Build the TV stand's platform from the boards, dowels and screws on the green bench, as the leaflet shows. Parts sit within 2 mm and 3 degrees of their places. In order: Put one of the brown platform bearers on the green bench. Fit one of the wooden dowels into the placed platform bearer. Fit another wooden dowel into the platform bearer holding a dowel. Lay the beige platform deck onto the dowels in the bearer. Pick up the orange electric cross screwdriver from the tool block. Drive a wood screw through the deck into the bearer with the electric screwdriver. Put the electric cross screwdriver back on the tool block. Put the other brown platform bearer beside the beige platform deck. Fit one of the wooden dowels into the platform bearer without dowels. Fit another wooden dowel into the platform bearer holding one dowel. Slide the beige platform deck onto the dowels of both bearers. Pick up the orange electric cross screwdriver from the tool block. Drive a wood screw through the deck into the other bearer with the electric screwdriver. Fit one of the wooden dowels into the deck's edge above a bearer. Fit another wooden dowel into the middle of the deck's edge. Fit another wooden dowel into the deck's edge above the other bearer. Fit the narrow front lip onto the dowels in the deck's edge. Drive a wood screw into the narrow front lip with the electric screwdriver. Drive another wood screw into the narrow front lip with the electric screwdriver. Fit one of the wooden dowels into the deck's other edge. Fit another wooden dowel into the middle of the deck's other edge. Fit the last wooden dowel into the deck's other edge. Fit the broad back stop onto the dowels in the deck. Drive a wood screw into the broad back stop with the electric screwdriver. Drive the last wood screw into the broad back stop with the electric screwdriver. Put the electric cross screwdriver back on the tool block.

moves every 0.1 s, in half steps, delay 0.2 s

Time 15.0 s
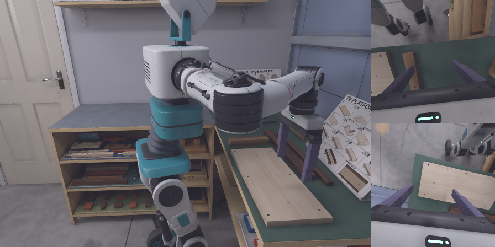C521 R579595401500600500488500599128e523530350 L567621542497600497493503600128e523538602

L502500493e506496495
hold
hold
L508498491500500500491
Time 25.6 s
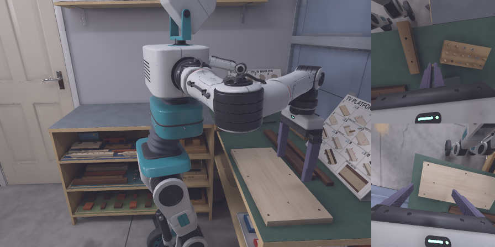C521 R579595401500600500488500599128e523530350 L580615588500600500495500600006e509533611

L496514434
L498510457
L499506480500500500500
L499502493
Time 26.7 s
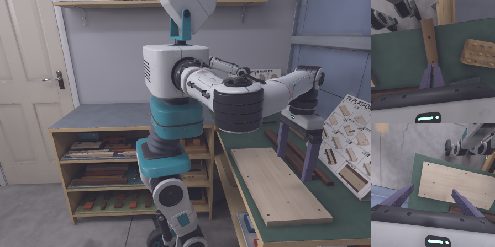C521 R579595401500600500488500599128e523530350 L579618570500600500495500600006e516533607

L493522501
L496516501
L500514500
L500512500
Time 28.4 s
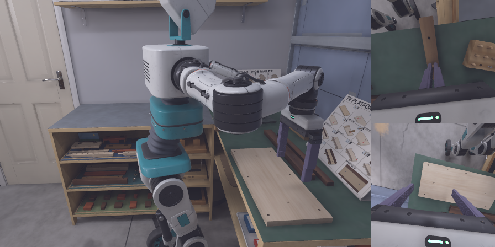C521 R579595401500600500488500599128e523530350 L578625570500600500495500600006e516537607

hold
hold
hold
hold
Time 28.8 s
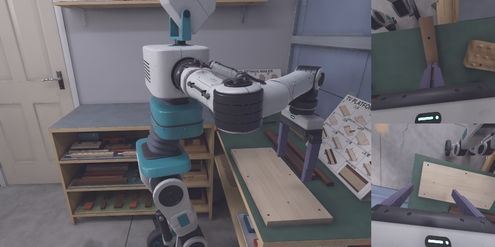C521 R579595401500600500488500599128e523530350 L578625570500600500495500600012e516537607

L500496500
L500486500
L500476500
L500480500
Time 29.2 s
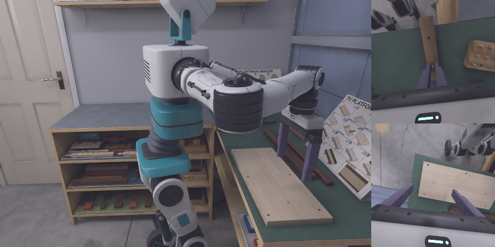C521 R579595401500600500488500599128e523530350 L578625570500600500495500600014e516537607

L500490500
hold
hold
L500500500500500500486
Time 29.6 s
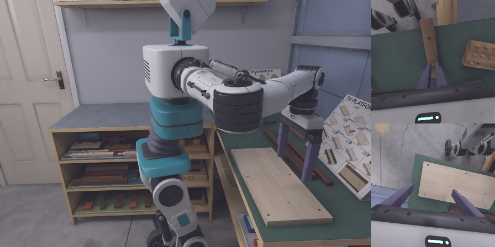C521 R579595401500600500488500599128e523530350 L578622570500600500495500600014e516535607

hold
hold
hold
hold
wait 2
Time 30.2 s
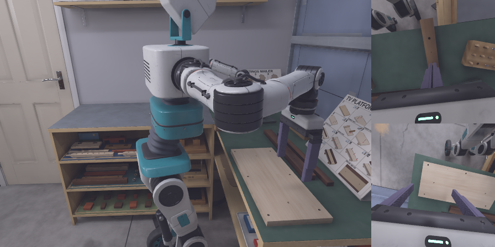C521 R579595401500600500488500599128e523530350 L578622570500600500495500600000e516535607

L500508500
L500516500e502502499
L500520500e502500499
L500526500
L500530500
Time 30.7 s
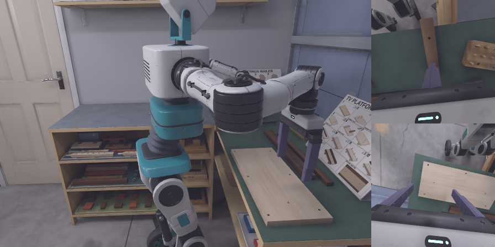C521 R579595401500600500488500599128e523530350 L578622570500600500495500600000e516536607

L500532500
L500532500
hold
L500530500
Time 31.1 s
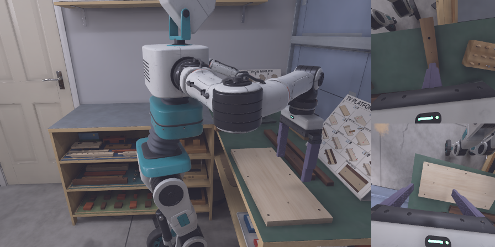C521 R579595400500600500488500599128e523530350 L578623570500600501495499600000e516536607

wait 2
L500514500
L500496506498500501510
L502478533497500500507
L504464563499500498510
L502470585
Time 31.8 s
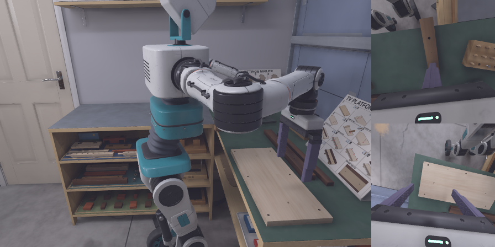C521 R579595401500600500488500599128e523530350 L578623570499600500495500600000e516536607

L504486597500500500505
L505500598e476496512
L505508591e485498507
L503508568e493500504
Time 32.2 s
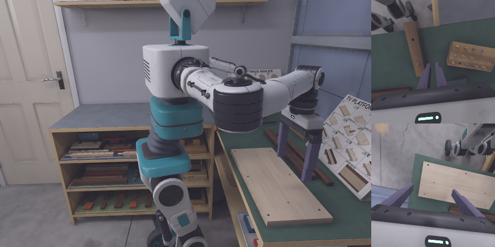C521 R579595401500600500488500599128e523530350 L579618587500600499495501600014e509534611

L501508544
L501506520
L502502506502500499503
hold
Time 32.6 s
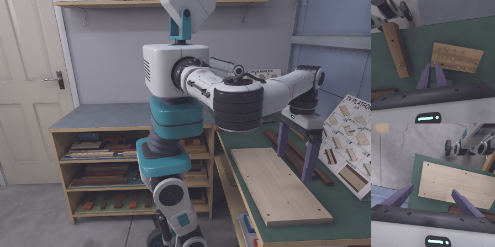C521 R579595401500600500488500599128e523530350 L579619603500600499495501600014e507534612

L500500500
hold
hold
hold
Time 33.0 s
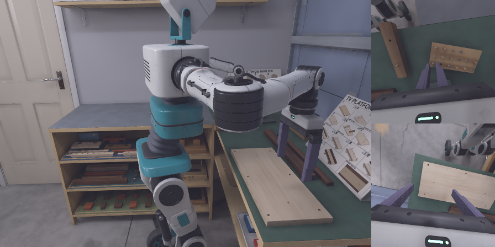C521 R579595401500600500488500599128e523530350 L580619603500600500495500600017e507534612

L500512500
L500524500
L499528498
L497524500
L500514500
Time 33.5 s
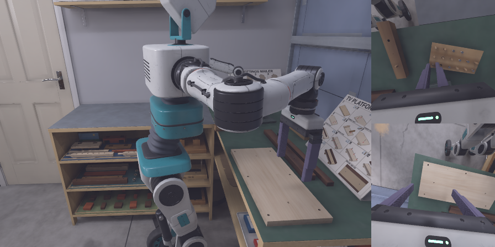C521 R579595401500600500488500599128e523530350 L580622603500600500495500600017e507535612

L500506500
hold
L500500500500500500482
L500500500
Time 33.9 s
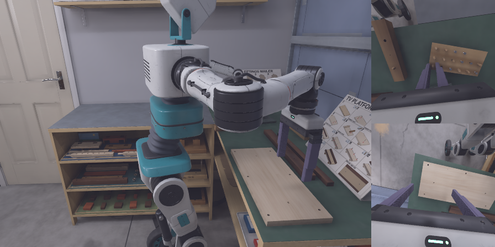C521 R579595401500600500488500599128e523530350 L580625603500600500495500600017e508536612

hold
hold
hold
hold
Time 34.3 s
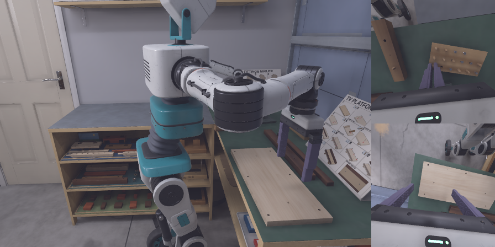C521 R579595401500600500488500599128e523530350 L580625603500600500495500600006e508536612

hold
L500486500
L497470497
L490456485
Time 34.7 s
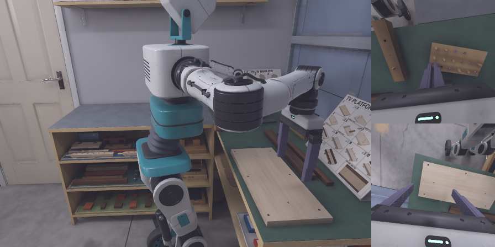C521 R579595401500600500488500599128e523530350 L579625603500600500495500600006e508536612

L480454467
L465466443
L450482424
L443494415e481490508
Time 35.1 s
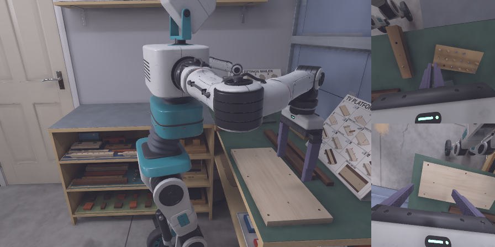C521 R579595401500600500488500599128e523530350 L576616598501600500495500600006e505533613

L441500413
L445508418
L450516424
L463516445
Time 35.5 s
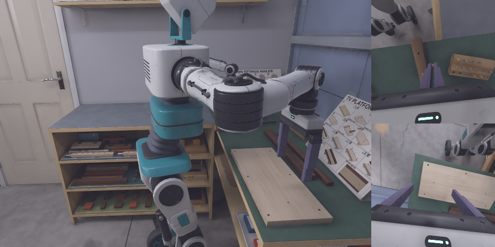C521 R579595401500600500488500599128e523530350 L564615580501600501495499600006e500531615

L476510463
L489504481
hold
hold
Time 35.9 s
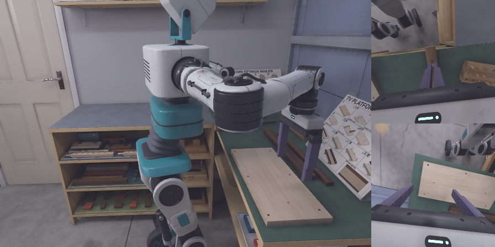C521 R579595401500600500488500599128e523530350 L557617569500600500495500600006e500533615

L500500500
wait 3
L496512501
L492522499
L493522501
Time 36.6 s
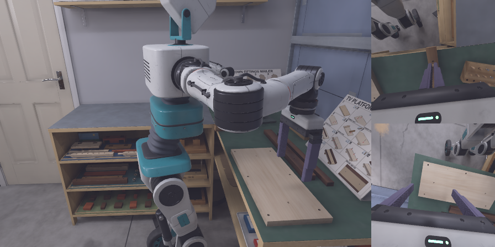C521 R579595401500600500488500599128e523530350 L557618569500600500495500600006e500533615

L497516500
L500514500
L500512500
L500508500
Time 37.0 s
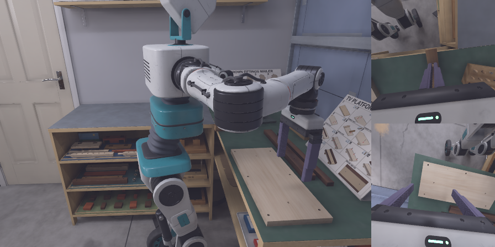C521 R579595401500600500488500599128e523530350 L556622569500600500495500600006e499535615

L500508500
hold
hold
hold
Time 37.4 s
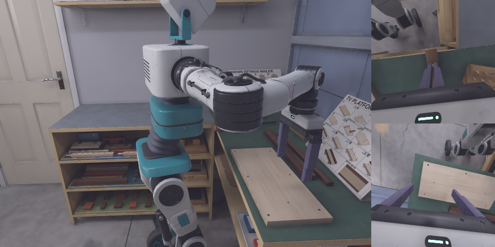C521 R579595401500600500488500599128e523530350 L556624569500600500495500600006e500535615

L500510500
L500516500
L500518500e506500498
L500520500
L500518500
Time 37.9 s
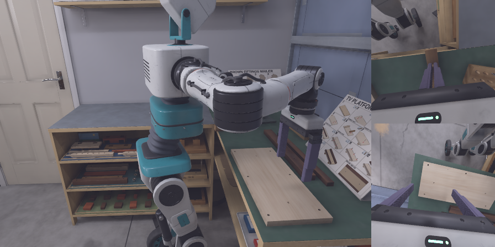C521 R579595401500600500488500599128e523530350 L556624569500600500495500600006e500536615

hold
L498510501
L498504501501500502510
L500502500501500502508
hold
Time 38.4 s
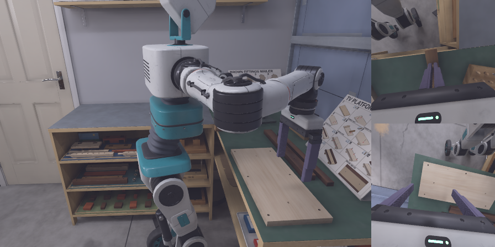C521 R579595401500600500488500599128e523530350 L556625569501600500495500600006e500535615

hold
L500498500
L500486500
L500476500
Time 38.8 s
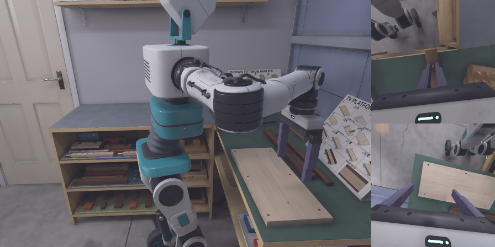C521 R579595401500600500488500599128e523530350 L556625569500600501495499600014e501535615

L500482500
L500492500
L500496500
hold
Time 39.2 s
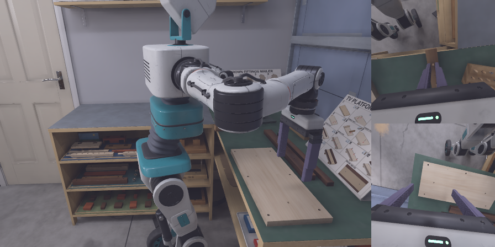C521 R579595401500600500488500599128e523530350 L556622569500600501495499600014e500534615

hold
L500500500500500500486
hold
hold
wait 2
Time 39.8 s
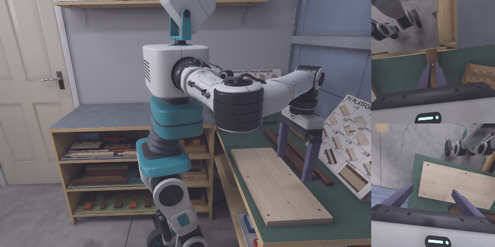C521 R579595401500600500488500599128e523530350 L556621569500600501495499600014e500534615

hold
L500502500
L500508500
L500516500
L500518500
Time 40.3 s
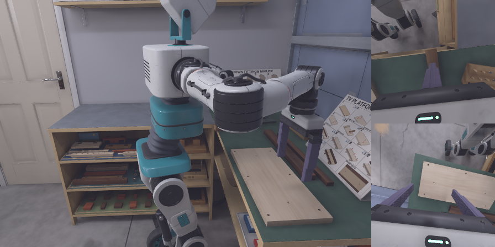C521 R579595401500600500488500599128e523530350 L556621569500600501495499600000e500534615

L500522500
L500528500
L500528500
L500528500
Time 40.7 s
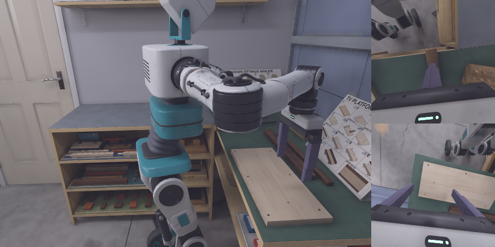C521 R579595400500600500488500599128e523530350 L556623569500600501495499600000e500535615

hold
L500526500
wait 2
R504504499500506500500 L500508500
R505508496500514500500 L500492497497502500510
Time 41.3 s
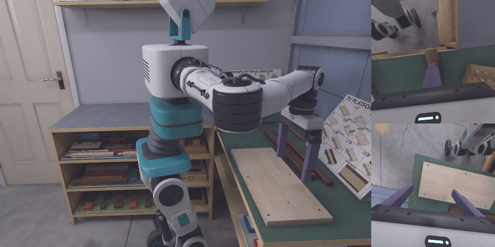C521 R579595400500600500488500599128e523530350 L556624569500600501495499600000e501535615

R503514492500524500500 L506480482497512500508
R503518485500530500500 L511476464500524500513
R503524482500534500500 L515484450500532500500e542490482
R504526483500536500500 L520490446500536500514e550488478
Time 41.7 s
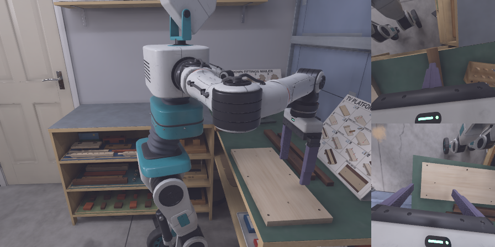C521 R579597399500600500502500600128e522530350 L557621566500600500501500600007e501535615

R504524483500536500500e493504498 L520492446500538500500e549494474
R504524483500538500500 L518494445500538500507
R504522483500538500500 L518494445500536500500
R503526482500536500500 L517498446498536501508
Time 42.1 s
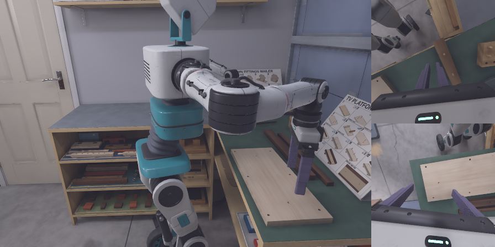C521 R580602395500600500529500596128e521531350 L561618555500600500528500596027e511533610

R504524483500536500500 L518498445498538501500
R504524483500536500500 L517498443499538498507
R504524483499536498500 L518498445499536498500
R503526482499538498500 L518500445500536500507e543494461
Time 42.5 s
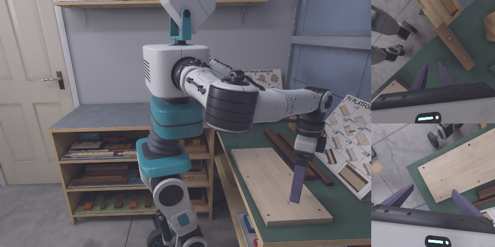C521 R581608392499600500555500584128e520529350 L564618543499600500554500584042e522533603

R504524483500538500500 L518504445500538500500
R504524483502536499500 L518506445500538500508
R504524483500536500500 L518508445499536498500
R503524482500536500500 L517510446499536498507
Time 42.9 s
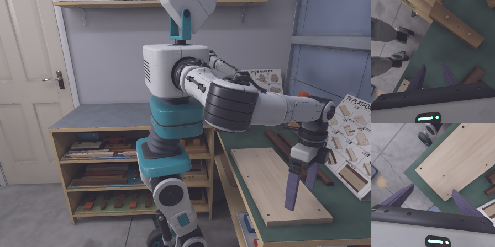C521 R582613388500600500576500565128e520529350 L568618530499600501576500565057e531533595

R504524483500536500500 L518512447500538500500
R504524483500536500500 L518514447500538500507
R504524483500536500500 L518516447499536498500
R503524482499536498500 L517516449499536498506
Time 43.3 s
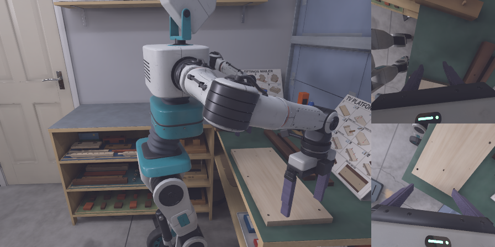C521 R583618384500600500591500541128e520529350 L572620519499600501591500541071e539535585

R504522483499536498500 L515516450499536498500
R504520486500532500500 L516516454500532500503
R502516490500524500500 L513514465500524500500
R501512492500516500500 L507510478499516498500e509498479
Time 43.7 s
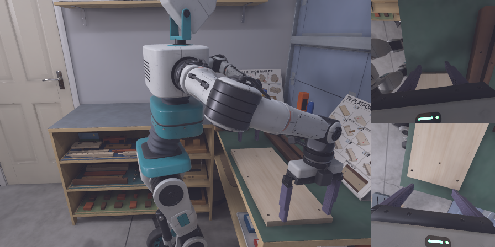C521 R584623380500600500599500515128e520529350 L576624507500600500599500515080e544538574

L502504490499508498500e503498492
Le500498500
hold
hold
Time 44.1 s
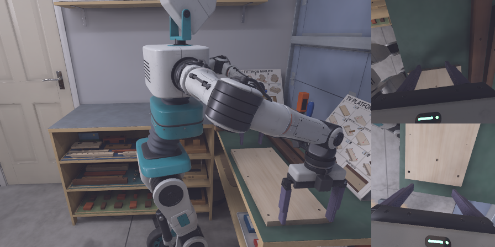C521 R584625379500600500600500505128e521529350 L577626503500600500600500505080e546539569

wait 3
R500512500500502500460 L500512500
R498524501502502499460 L500522500
R498528501502500499460 L497528500
R500528500 L498528501
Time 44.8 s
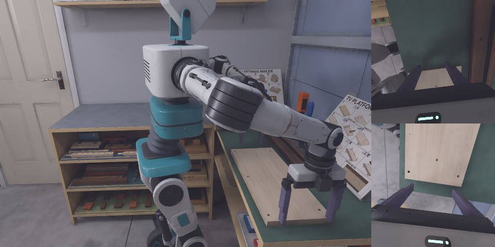C521 R584626379500600500600500505128e521529350 L577626504500600500600500505080e546540569

R500526500 L500526500
R500522500500500500469 L502520499
L500512500
R500504500
